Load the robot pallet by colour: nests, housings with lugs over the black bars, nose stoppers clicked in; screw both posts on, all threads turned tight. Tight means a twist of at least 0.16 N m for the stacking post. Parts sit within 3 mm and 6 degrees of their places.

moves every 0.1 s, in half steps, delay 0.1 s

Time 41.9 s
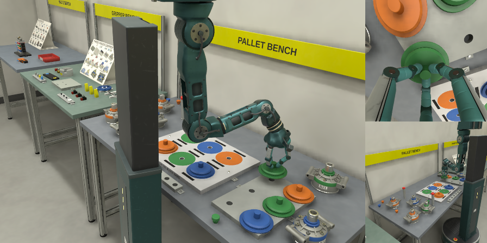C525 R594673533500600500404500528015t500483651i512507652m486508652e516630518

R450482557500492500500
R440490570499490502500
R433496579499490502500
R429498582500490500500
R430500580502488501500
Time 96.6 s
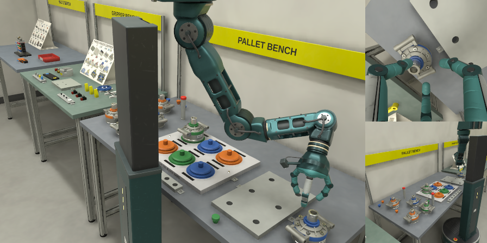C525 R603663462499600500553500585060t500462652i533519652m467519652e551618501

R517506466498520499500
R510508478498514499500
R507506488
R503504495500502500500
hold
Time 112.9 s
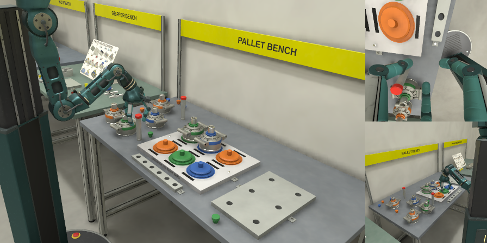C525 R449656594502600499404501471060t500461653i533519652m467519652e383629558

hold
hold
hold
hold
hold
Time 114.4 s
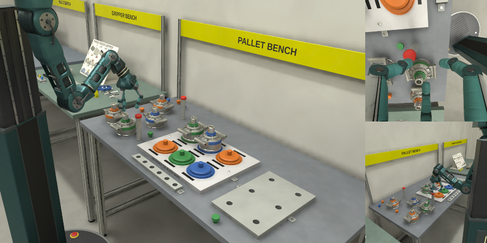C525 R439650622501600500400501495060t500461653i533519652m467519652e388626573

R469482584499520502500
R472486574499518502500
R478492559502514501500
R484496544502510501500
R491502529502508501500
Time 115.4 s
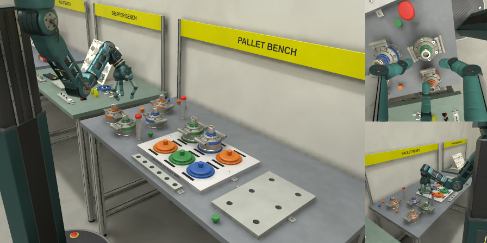C525 R431647645500600500401500515060t500461653i533519652m467519652e391618593

R501502498
R501510498e501510498
R500526500e500526500
R498540499e498540499
R500550500e499544497
R500552500e497544496
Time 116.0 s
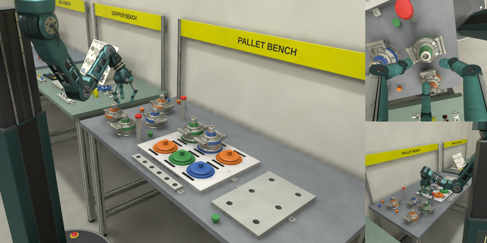C525 R431654645500600500401500515060t500461653i533519652m467519652e391626593

R500546500e499542497
R500538500e500540500
R500530500e501538503
R500516500e502528505
hold
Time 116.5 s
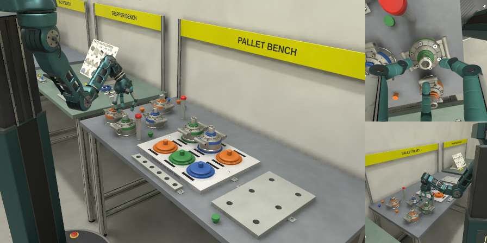C525 R431665645500600500401500515060t500461653i533519652m467519652e391636593

hold
hold
hold
R502510497t500502500i499500500m501499500
R502520497t500506500i496498500m504497500
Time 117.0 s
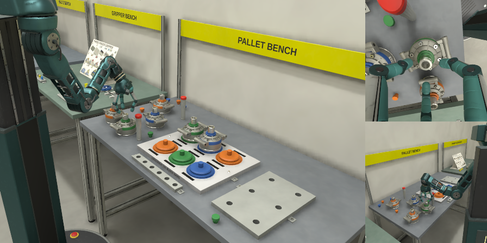C525 R431665645500600500401500515060t500461653i533519652m467519652e391636593

R502530497
R503534499t500506500i496498500m504497500
R500532500t500506500i496498500m504497500
R500526500t500506500i496498500m504498500
R500520500t500506500i496498500m504498500
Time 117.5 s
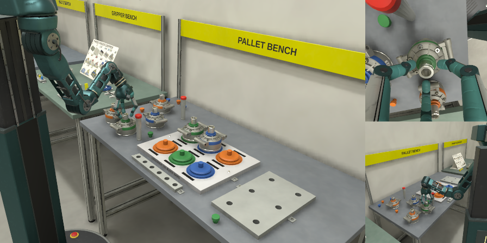C525 R432673645500600500401500515046t500470653i528516652m473516652e390638590

R500512500t500506500i496498500m504497500
R500506500t500506500i496498500m504498500
Rt500506500i496498500m504497500
Rt500501500i496498500m504497500
Ri496498500m504497500
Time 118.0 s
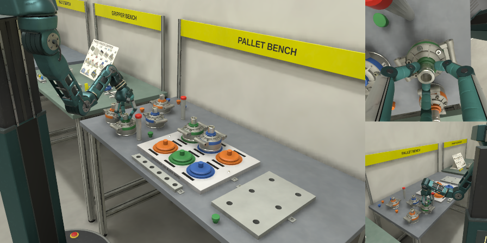C525 R432675645500600500401500515032t500478653i523513652m479512652e390638590

Ri496498500m504497500
Ri496498500m500500499
Rt500507498i494497498m507496497
Rt500519491i481489489m521488488
Rt500524488i475485484m527484483
Rt500522488
R500498500t500521489
R500490500
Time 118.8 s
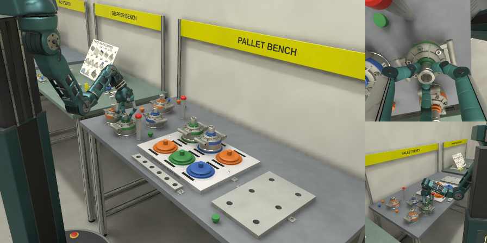C525 R432675645500600500401500515025t500480652i518511652m482511652e390638590

R500478500
R500456500t500522488i475485483m527484482
R502438501t500525486i471484480m530482479
R512422502t500527484i469482477m533481476
R528418504t500528483i467481475m534480474
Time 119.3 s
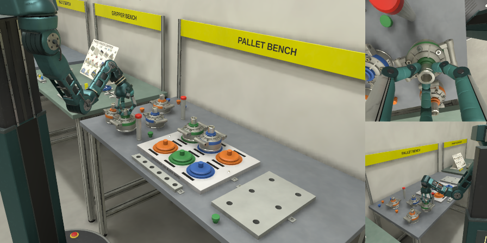C525 R432665645500600500401500515025t500480652i518510652m482511652e392636594

R552424506
R574432507
R591442501500502500500
R599454491
R597466474
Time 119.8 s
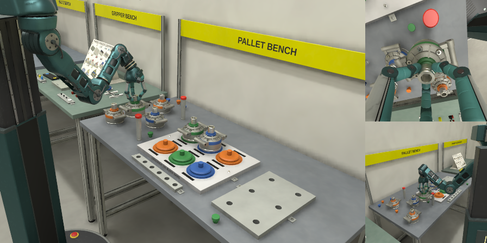C525 R448649646500600500401500516024t500480652i518510651m482510652e402627601

R592476458
R583484439501502498500
R573492424
R559498411
R548500403500502500500
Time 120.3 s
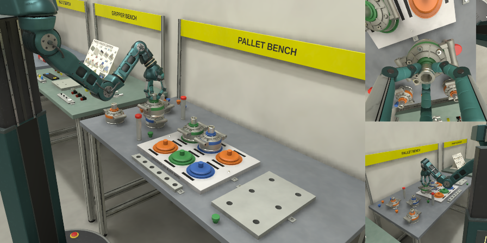C525 R472644633500600500401500517024t500480652i518510651m482510652e416623597

R536502399
R533502397
R528504397499502497500
R528502397
R531502396
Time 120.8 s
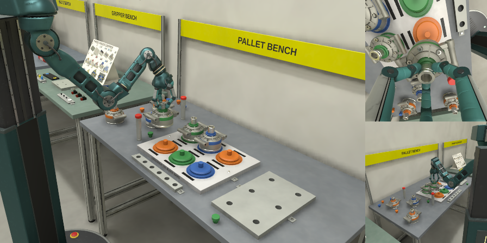C525 R483645603500600500402500518024t500480652i518510651m482510652e421629579

R536502399499502502500
R545504404
R553508410
R558518425
R560526442499502497500
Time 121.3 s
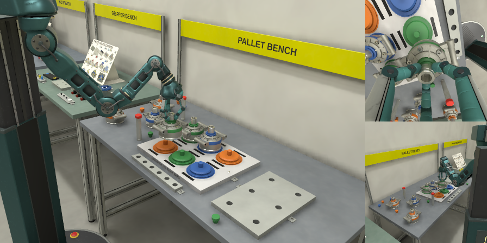C525 R495648577499600500402499519024t500480652i518510651m482510652e427628567

R548534463
R531540481
R515544494t500527484i466482475
R503544499i466482475
R497532501i466482475
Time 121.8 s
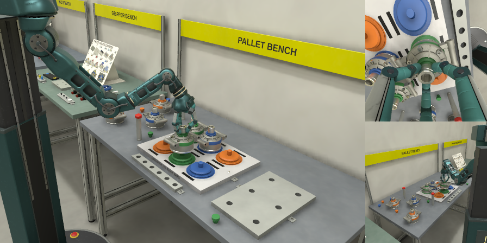C525 R505658570500600500402500520024t500480652i518510651m482510652e429628563

R499518502i466482475
R499506502500500500500i466482475
Ri466482475
Ri466482475
Rt500527485i466482475
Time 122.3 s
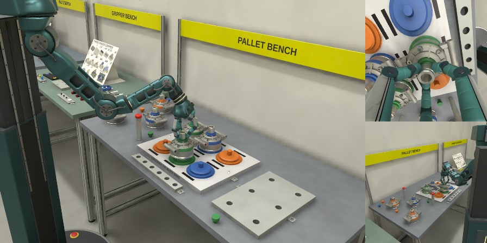C525 R505663570500600500402500520024t500480652i518510651m482510652e427629563

Ri466482475
Ri466483475
R498498499501502498500i466483475
R498502499501502494500i466483475m535480473
R498504499501502494500i466483475
R498504499i466483475
R498506499i466483475
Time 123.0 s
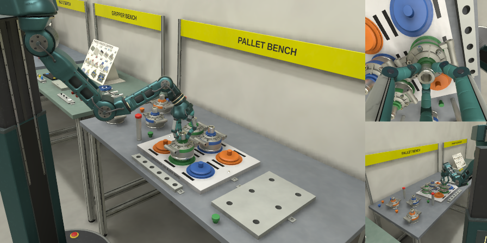C525 R505664570503600500402503521024t500480652i518510651m482510652e425631563

R498508499i466483475
R498508499i466483475
R500508500i466483475
R500508500i466483475
R498506499i466483475
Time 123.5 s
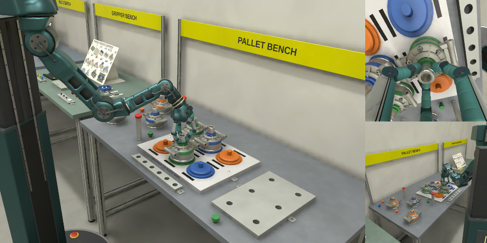C525 R505668570503600500402503521024t500480652i518510651m482510652e424631563

R498506499i466483475
R500508500i466483475
Ri466483475
Ri466483475
R499506502i466483475
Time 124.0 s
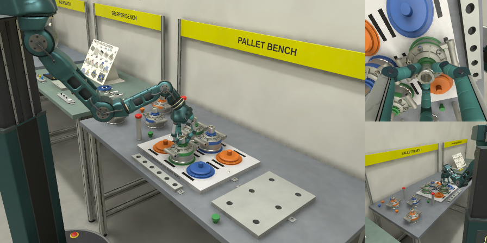C525 R505669570504600500402503521024t500480652i518510651m482510652e424631563

Ri466483475
R499508502t500525486i469485478m532482477
R500506500t500512495i484492492m516491492
Rt500499500i500500501m500500501
R500504500t500499500i501500500m499500500
Rt500498500i501501500m499501500
R500502500i501501499m499501499
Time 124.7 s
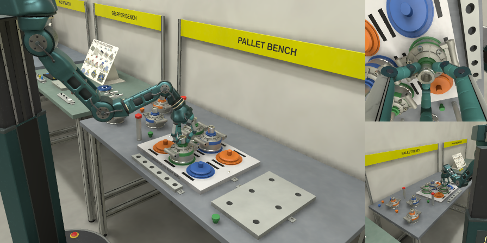C525 R505669570504600500402503521029t500478652i520512652m480511653e424631563

R497498501t500497500i502501500m497501500
R498480503t500489500i509505500m491505500
R495462509500498500500t500485500i513508501m487507500
R490458526500494500500i511506501m490506500
R483468548500488500500
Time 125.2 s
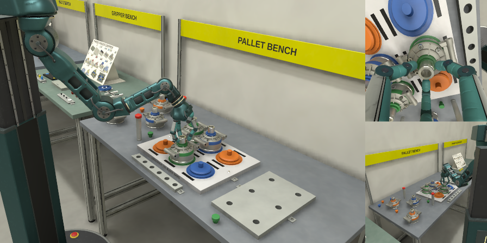C525 R504664571504600500402503520052t500466652i529517652m471517652e425631564

R474482570499484502500i502501500
R468494590499480502500
R465500600499478502500
R464500601499478502500
R462502600501476503500
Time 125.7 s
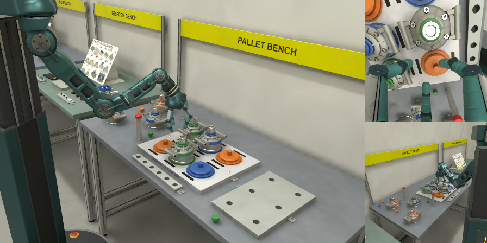C525 R496660593503600500400503503060t500462652i533519652m467519652e421631573

R463502599502476501500
R463502599500478500500
R464502601499478502500
R464502601501476503500
R464502601502476501500
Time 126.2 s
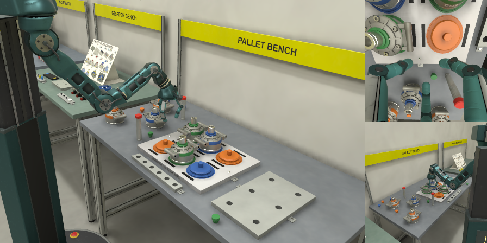C525 R487661618502600500401502484060t500462652i533519652m467519652e418630582

R463502599500478500500
R463502599500478500500
R464502601502476501500
R465504600502476501500
R466506593502478501500
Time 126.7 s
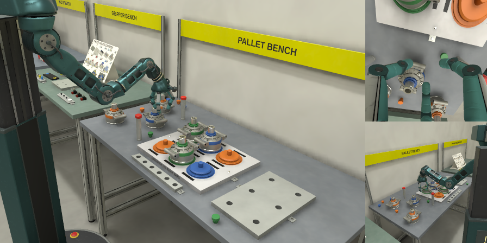C525 R477662645501600500407501462060t500462652i533519652m467519652e416625595

R467506583502482501500
R473508568502484501500
R481508554502488501500
R487508536502492501500
R493508521500494500500
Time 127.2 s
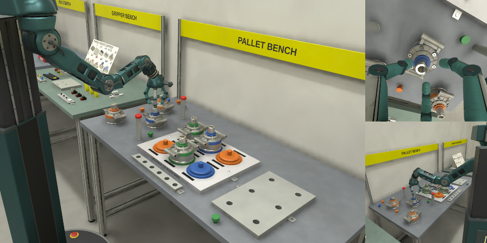C525 R469664667500600500415500447060t500462652i533519652m467519652e415616607

R497506510
hold
hold
R499508497t500501500i499499500m501500500
R499518497t500505500i496498500m504498500
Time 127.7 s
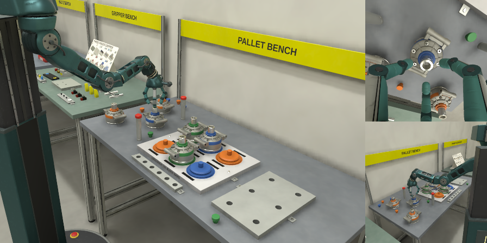C525 R468665669500600500416500445060t500462652i533519652m467519652e415616607

R501528498
R501532498t500504500i496498500m504498500
R501530498t500504500i496498500m504498500
R500526500t500504500i496498500m504498500
R500518500t500504500i496498500m504498500
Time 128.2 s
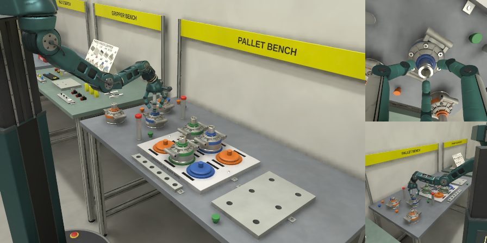C525 R468672669500600500416499445049t500467652i529516652m472516652e414617607

R500510500t500504500i496498500m504498500
R500504500t500504500i496498500m504498500
Rt500504500i496498500m504498500
Rt500504500i496498500m504498500
Rt500504500i496498500m504498500
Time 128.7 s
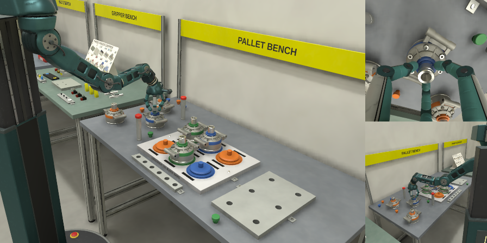C525 R469675669500600500416500445036t500474652i523513652m477513652e414617607

Rt500504500i496498500m504498500
Rt500504500i496498500m504498500
Rt500501500i499500500m501500500
Rt500510495i486492493m514492493
Rt500521489i473484483m526485483
Rt500529483i465480473m534480473
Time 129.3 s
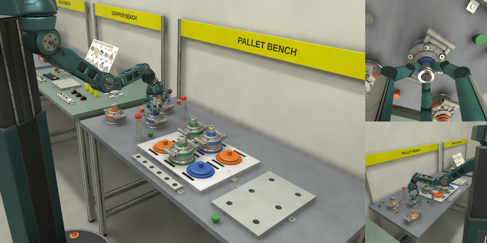C525 R469675669500600500416500445026t500479652i519511652m482510652e414617607

Ri466480474m533481475
R500490500
R500478500t500527484i467481475
R500458500
R501440498
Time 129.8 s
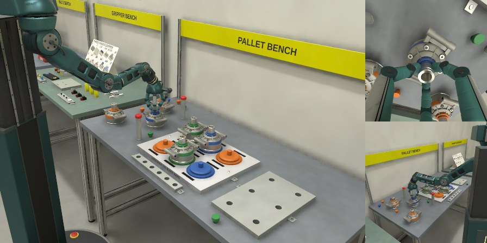C525 R469671669500600500416499445024t500479651i518511652m483510651e414617607

R505426487501504498500
R513424473500510500500
R521430450500516500500
R532438431500524500500
R538450416499528502500
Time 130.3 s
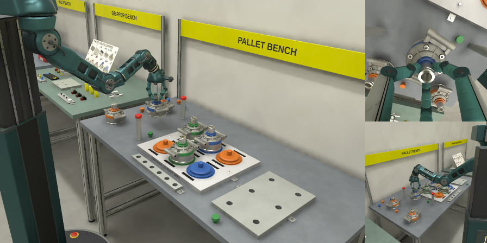C525 R472655661500600501412501453024t500479651i518511652m483510651e416617605

R540458408499530502500
R542468404499532502500
R542472404500534500500
R543476403498534499500
R543480403497532501500
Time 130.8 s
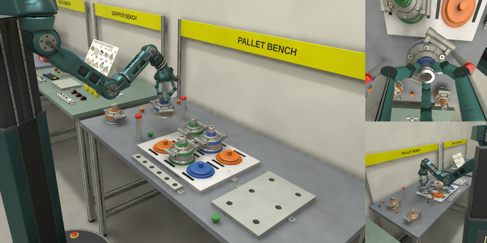C525 R483645636500600501402500481024t500479651i518511652m483510651e422620596

R543482403499532502500
R543482403500534500500
R543482403498534499500
R542482404498532499500
R542482404500532500500
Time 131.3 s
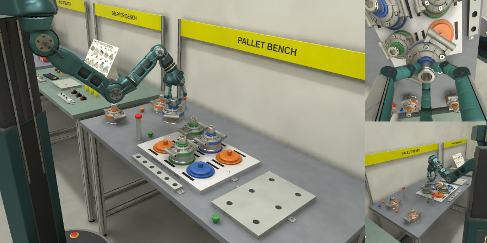C525 R497641607500600501401500515024t500479651i518511652m483510651e430619584

R540482403499534502500
R543482403498534499500
R543482403498532499500
R543484403498532499500
R542486404500532500500
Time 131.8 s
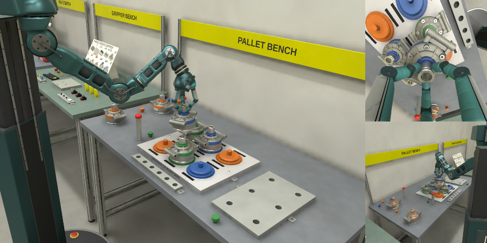C525 R507638584500600501409499542024t500479651i518511652m483510651e437616575

R542494404500534500500i467480475m532482477
R543500403498534499500
R542512404498532499500i467480475
R539524410498530499500i467480475
R531542424498526499500i467479475
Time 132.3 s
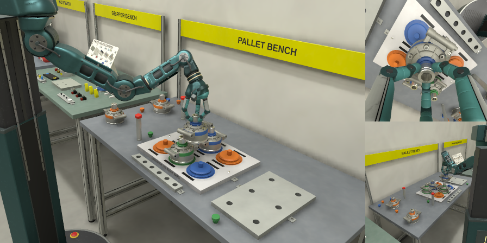C525 R520640555499600500429499570024t500479651i518511652m483510651e447607561

R526554441499520497500i467479475
R516568463501514498500i467479475
R508570482501508498500i467479475
R501564494i467479475
R500550500498500499500i467479474
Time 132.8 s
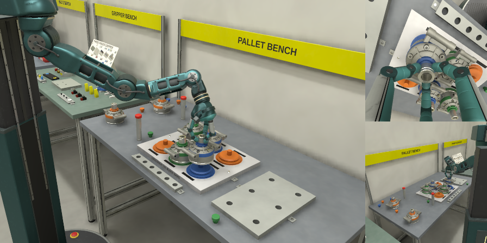C525 R524658545499600501437499578024t500479651i518511652m483510651e448606557

R499532502i467479474
R499516502i467479475
R499506502i467479475
Ri467479474
Ri467479474
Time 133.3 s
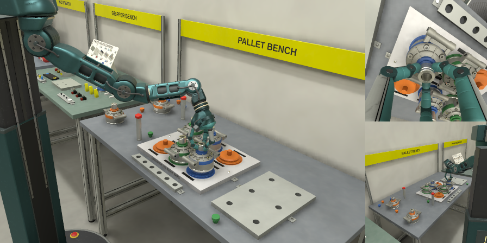C525 R524664546500600500437499578024t500479651i518511652m483510651e448607557

Ri467479474
R498496499i467479474
R498498499i467479474
R498502499497498501500i467479474
R498504499i467479474
R499504502500500500500i467479474
R500506500i467479474
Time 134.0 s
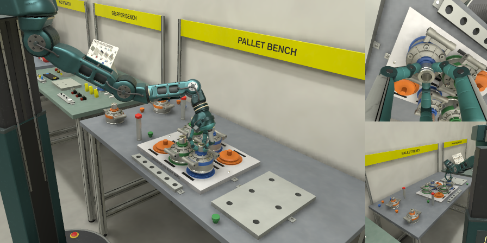C525 R524665545499600499437500577024t500479651i518511652m483510651e448607557

R500506500i467479474
R498506499i467479474
R498506499i467479474
R498508499i467479474
R500508500i467479474
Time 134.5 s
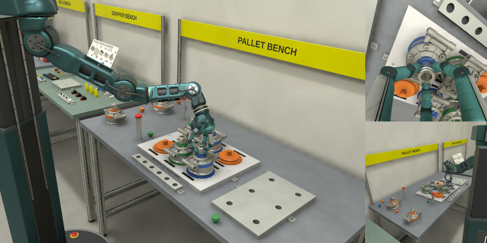C525 R524668545499600500437500578024t500479651i518511652m483510651e448607557

R499504502i467479474
Ri467479474
Ri467479474m531482477
Ri467479474
Rt500526486i468479476m530483479
R500506500t500513494i483489491m516491492
R500504500t500499500i499500500m501500500
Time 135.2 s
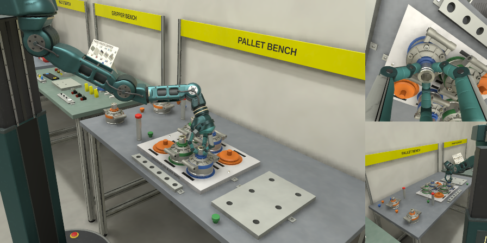C525 R524668545499600499437500578024t500479651i518511652m483510651e448606557

Ri501500500m499500500
R500504500t500499500i501501500m499501500
R500502500t500499500i501501500m499501500
R500498500t500497500i502501500m498501500
R496480503t500490500i509505500m490506500
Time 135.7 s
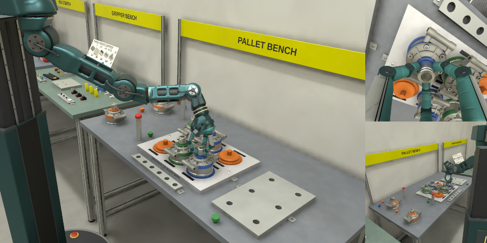C525 R524669546499600500437500578030t500476652i521512652m481511652e448606557

R493456508500498500500t500485500i513508500m486508500
R481446521500492500500t500489500i511506500
R466452540500484500500
R448466560500478500500i502501500
R437476575500474500500
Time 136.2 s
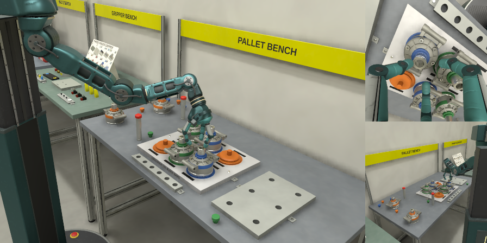C525 R519658552500600499431501572059t500462652i533519652m467519652e441616561

R432484581501470503500
R431492583501470503500m500500501
R430498584501470503500t500499501
R430500584501470503500
R431502583502470501500
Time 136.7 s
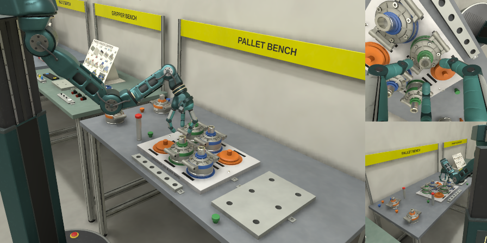C525 R500655574500600499414500551060t500462652i533519652m466519653e427628569

R431504583500470500500
R431506583499470502500
R431506583501470503500
R431504583502470501500
R431504583502470501500
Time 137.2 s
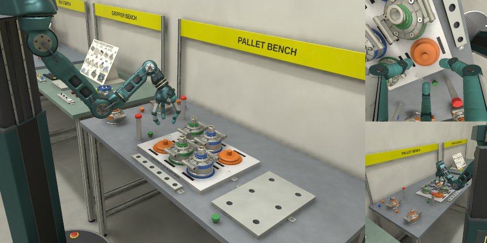C525 R481656596500600499403500525061t500461653i533519652m467519653e414634576

R432504581501472503500
R432504581501472503500
R432504581502470501500
R431504583502470501500
R431504583500470500500
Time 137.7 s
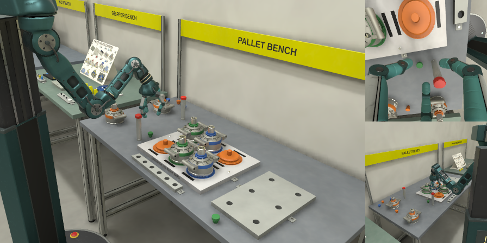C525 R462657619500600499400500497061t500461653i533519652m467519653e404637583

R431504583500470500500
R431504583502470501500
R433504582502470501500
R432504581502470501500
R432504581502472501500
